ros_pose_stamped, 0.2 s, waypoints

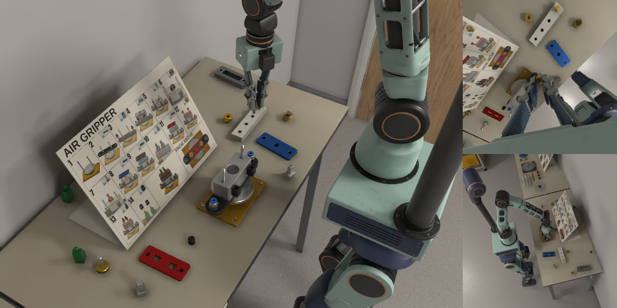R 379 -52 225, 0 0 -100, -57 -82 0, 12. Base. Camera -53 844 1054, 34 -61 -72, -87 -50 1
pose: {position: {x: 0.3791, y: -0.0524, z: 0.2247}, orientation: {x: 0.954, y: -0.301, z: 0.002, w: 0.001}}
gripper: {position: 0.0116}
base: {forward: 0.0000, left: 0.0000, turn_left: 0.000}

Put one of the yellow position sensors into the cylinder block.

pose: {position: {x: 0.3519, y: -0.0012, z: 0.2297}, orientation: {x: 0.989, y: -0.149, z: -0.001, w: -0.002}}
gripper: {position: 0.0065}
